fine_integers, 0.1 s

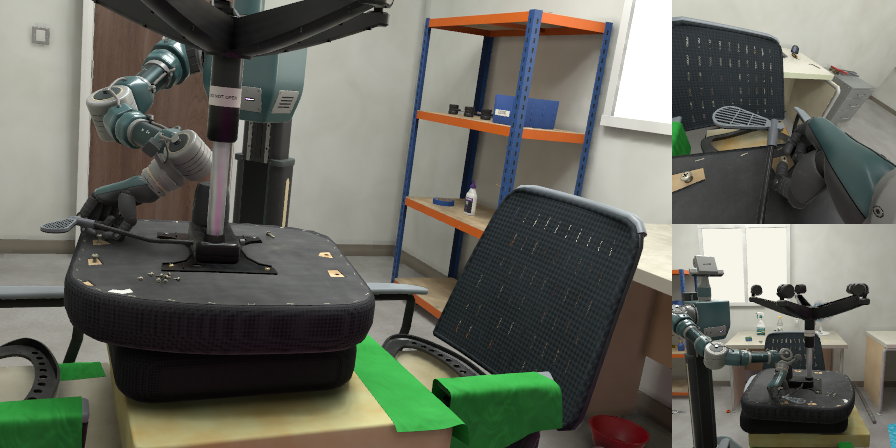R 607 65 819, 42 -2 -91, 12 -99 8, 4, tips 18 33 106, 18 60 108, 6 44 74, -10 41 66, -21 40 59. Camera 1526 888 1144, -91 -37 -21, -40 91 11
60668,6546,81898,30081,2161,6625,362,1820,3328,10619,1807,5998,10819,611,4381,7375,-961,4050,6616,-2143,3995,5926

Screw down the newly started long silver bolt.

60610,6515,81939,30088,2149,6618,455,1053,3334,10619,2520,5933,10818,605,4377,7336,-963,4055,6546,-2127,3996,5931
